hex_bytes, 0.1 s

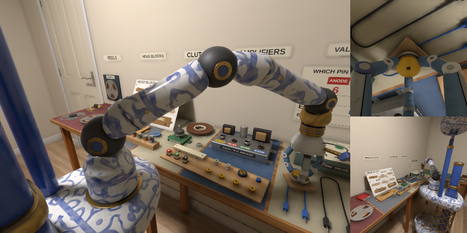R 402 397 463, 0 100 0, -100 0 3, 40, tips 0 -29 146, 24 15 146, -24 14 146. Base. Camera 1220, -2 35 93, 100 4 0

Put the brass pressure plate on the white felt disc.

8017FE80A800800800BCC80075C83E8CA87A85A72A880863800800800
